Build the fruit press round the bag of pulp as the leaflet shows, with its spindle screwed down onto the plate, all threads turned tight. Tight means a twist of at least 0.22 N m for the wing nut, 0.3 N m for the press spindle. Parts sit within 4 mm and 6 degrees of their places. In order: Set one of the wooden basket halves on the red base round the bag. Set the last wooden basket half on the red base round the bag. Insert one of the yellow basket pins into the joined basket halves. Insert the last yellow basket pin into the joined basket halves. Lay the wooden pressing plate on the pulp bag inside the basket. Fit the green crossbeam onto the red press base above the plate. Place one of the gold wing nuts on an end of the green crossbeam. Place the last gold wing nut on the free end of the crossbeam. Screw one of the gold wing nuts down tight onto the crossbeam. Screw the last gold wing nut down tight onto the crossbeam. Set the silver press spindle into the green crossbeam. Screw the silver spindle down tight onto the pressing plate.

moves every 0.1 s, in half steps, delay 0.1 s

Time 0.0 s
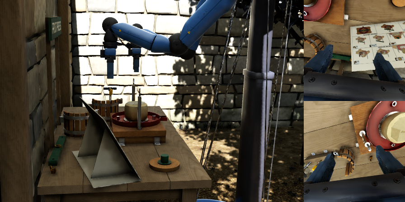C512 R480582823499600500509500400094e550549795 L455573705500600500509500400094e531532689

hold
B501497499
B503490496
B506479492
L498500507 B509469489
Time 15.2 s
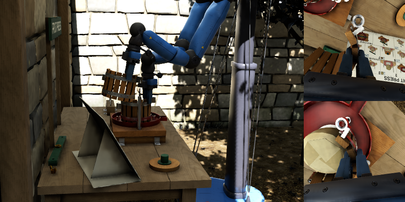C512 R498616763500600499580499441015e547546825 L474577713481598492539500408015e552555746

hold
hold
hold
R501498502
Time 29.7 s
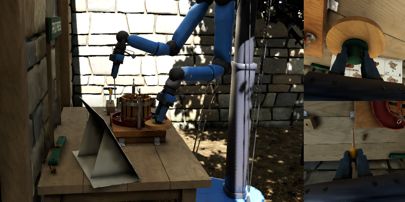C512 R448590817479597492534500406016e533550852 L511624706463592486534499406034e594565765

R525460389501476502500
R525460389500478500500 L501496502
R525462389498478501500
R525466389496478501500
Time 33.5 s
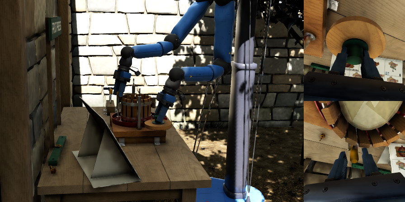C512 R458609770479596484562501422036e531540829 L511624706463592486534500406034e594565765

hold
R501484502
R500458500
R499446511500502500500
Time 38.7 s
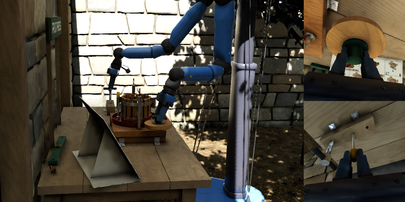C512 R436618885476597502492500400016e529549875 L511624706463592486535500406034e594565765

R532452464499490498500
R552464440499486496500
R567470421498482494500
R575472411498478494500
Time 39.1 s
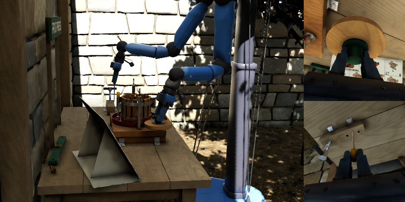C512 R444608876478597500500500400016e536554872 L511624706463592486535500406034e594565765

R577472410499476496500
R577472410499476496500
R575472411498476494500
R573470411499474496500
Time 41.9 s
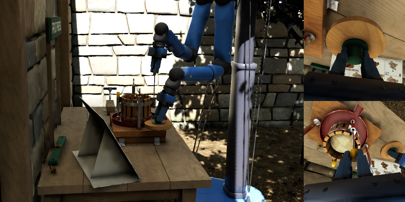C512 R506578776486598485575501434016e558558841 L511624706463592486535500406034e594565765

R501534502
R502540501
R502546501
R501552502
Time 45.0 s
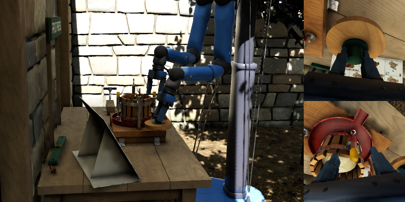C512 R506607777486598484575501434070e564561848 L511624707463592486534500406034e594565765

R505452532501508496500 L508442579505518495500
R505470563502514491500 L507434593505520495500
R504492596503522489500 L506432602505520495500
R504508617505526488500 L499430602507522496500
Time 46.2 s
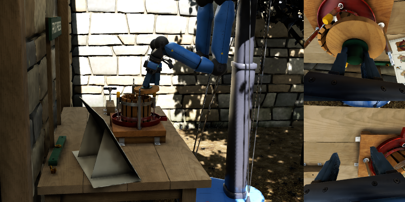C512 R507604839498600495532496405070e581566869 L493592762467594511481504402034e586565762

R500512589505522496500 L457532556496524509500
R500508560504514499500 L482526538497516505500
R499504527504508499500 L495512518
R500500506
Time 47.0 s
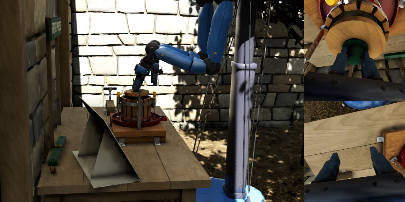C512 R507607859501600499514499401070e584565870 L482599774464592514463500407034e580565763

L500540500
L502542499
L502534499
L502522499
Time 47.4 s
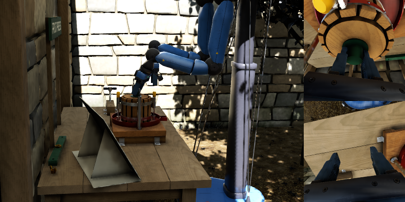C512 R507607859501600499514499401070e584565870 L481608775462591515463499407034e583565762

hold
hold
L500498500
hold
L500500500500500500528
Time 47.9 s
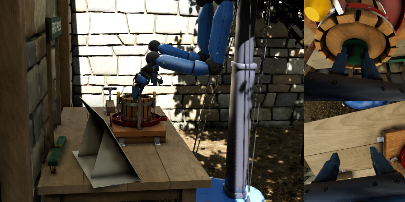C512 R507607859501600499514499401070e584565870 L481611774462591515463500407034e583565762

hold
hold
hold
hold
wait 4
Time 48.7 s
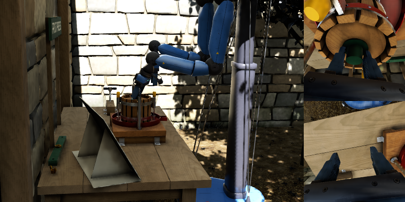C512 R507607859501600499514499401070e584565870 L481611774462591515463500407049e583565762

hold
L500494500
L500472500
L505448503
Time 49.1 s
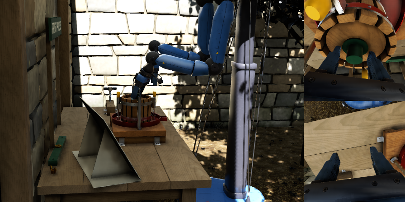C512 R507607859501600499514499401070e584565870 L481610774462591515463499407062e583565762

L522442511501496498500
L543446519504490493500
L571454532506482490500
L593458543507476488500
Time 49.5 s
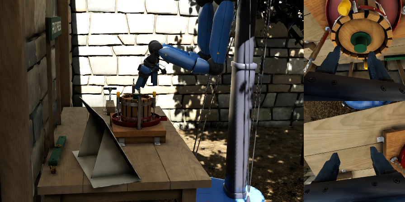C512 R507607859501600499514499401070e584565870 L488598778464592514468502405062e585565763

L602456546509474487500
L604456546509474487500
L602458546509474487500
L597460543509474487500
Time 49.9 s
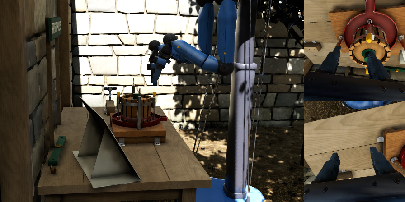C512 R507607859501600499514499401070e584565870 L511588788469594513488510401062e597565761

L580468534506478490500
L556478524504484493500
L529490515
R500500500 L508498506501498498500
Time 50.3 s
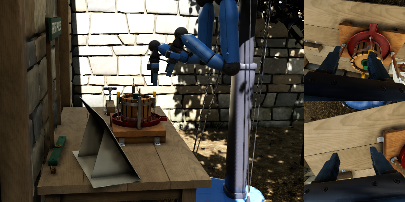C512 R507607859501600499514499401070e584565870 L526581794473595513504514401062e604564756

hold
hold
hold
B500502500
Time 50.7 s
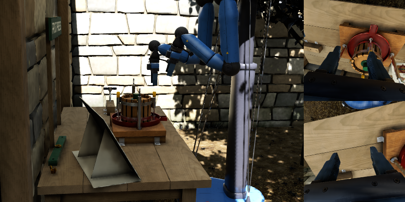C512 R507607859501600499514499401070e584565870 L526581794474596513504514401062e604564756

B499505500
B498509501
B497513501
B496518501
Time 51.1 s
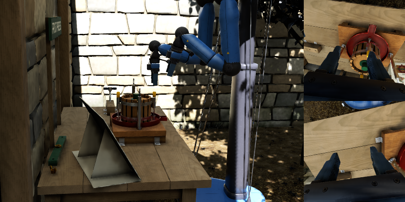C512 R507607857501600499514499401070e584565868 L527581792474596513504514401062e605564754

B496521501
B495524501
B494527501
B493530501
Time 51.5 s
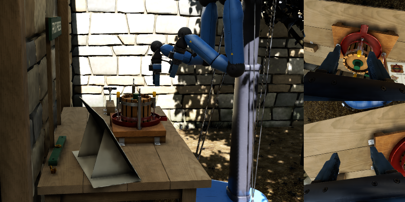C512 R510607847501600499514499401070e587565859 L530581782474596513505514401062e607564745

B493534502
B493537502
B492539502
B491541502
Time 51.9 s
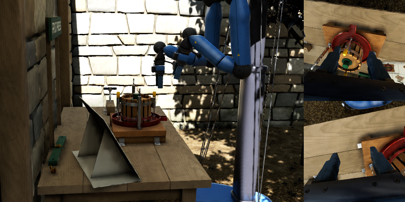C512 R515607831501600499515499401070e591565844 L535581766474596512505514401062e612564730

B491544502
B491547502
B490548503
B489549503
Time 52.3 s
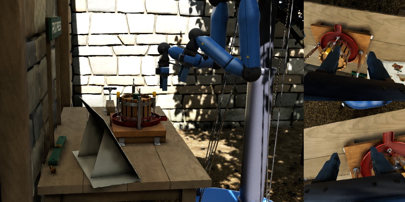C512 R521607811501600499515499401070e597565825 L541581746473596512506514401062e619564711

B489551503
B489553503
B489553503
B489554502
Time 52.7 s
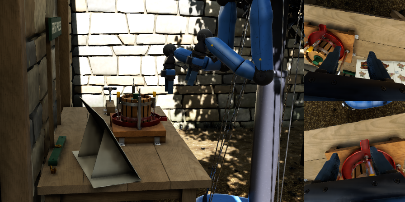C512 R528607787501600499516499401070e604565803 L549581723473596512507514401062e627564689

B489554502
B488554503
B488554503
B489554503
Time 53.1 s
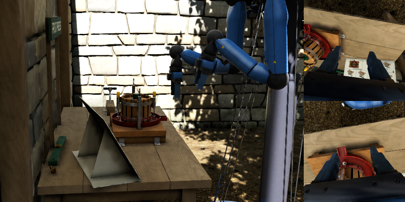C512 R536607763501600499517499401070e612565779 L557581699473596512508514401062e635564666

B489553503
B489552503
B489551502
B490550502
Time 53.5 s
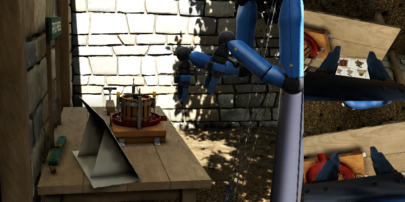C512 R544607739501600499518499402070e619565756 L566581675473596512508515401062e644564643

B490548503
B491546503
B491544502
B491541502
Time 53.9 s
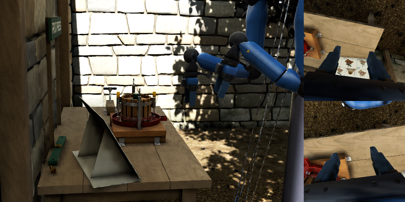C512 R551607718501600499519499402070e626565735 L573581654473596512509515401062e652564622

B492538502
B493536502
B493533502
B493530501
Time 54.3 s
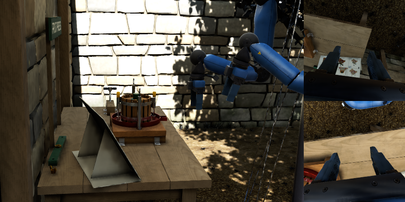C512 R556607701501600499519499402070e632565718 L579581637473596511510515402062e658564605

B494527501
B495523501
B496519501
B497516501
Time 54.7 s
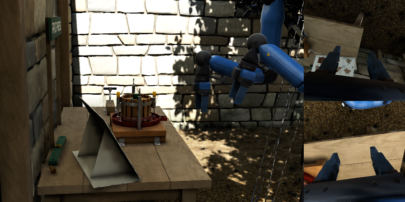C512 R561607690501600500520499402070e636565706 L584581626473596511510515402062e663564593

B498513501
B498509501
B499505500
B500503500
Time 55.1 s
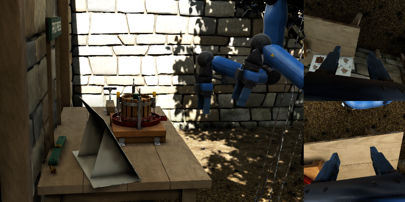C512 R562607685501600499520499402070e638565700 L585581621473596511510515402062e665564588

B503510500
B507524501
B511538502
B514548503
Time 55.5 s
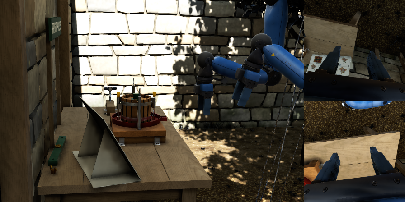C512 R561607679501600498520498402070e638565695 L585581616473596510511513401062e665564582

B516554503
B516556503
B515554503
B513547503
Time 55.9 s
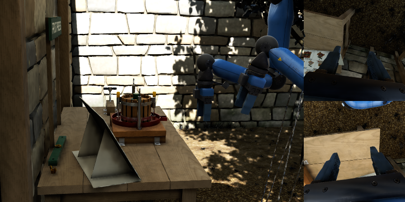C512 R558607650501600500521500402070e634565671 L582582587473596511512515402062e662564558

B511537502
B508526501
B504513501
B503506501
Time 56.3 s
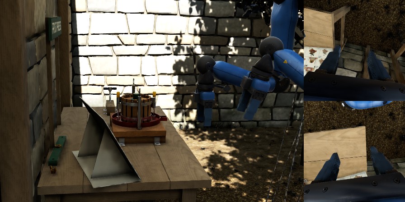C512 R556607634501600500521500402070e632565652 L580582571473596511512515402062e661564540

B508509501
B516519501
B524528501
B531536502
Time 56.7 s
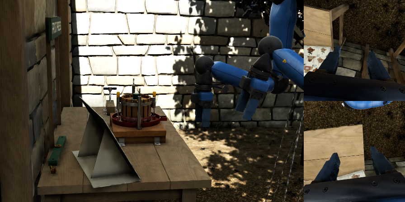C512 R553607630500600498522498402070e629565647 L578581568472596510512514402062e658564535

B534541503
B535543503
B534540502
B531536501
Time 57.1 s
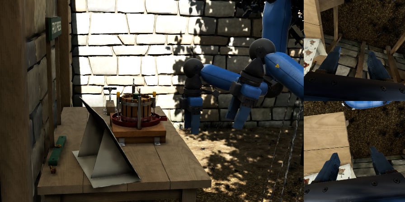C512 R539607606501600500523500403070e617566627 L565582543473596511513515402062e647564515

B526530501
B519522501
B512513501
B505505501
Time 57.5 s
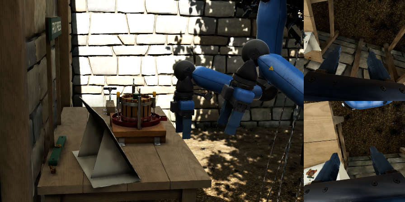C512 R531607592501600500523500403070e608565611 L556582529473596511513515402062e638564499

B504502501
B509504500
B517507500
B524510501
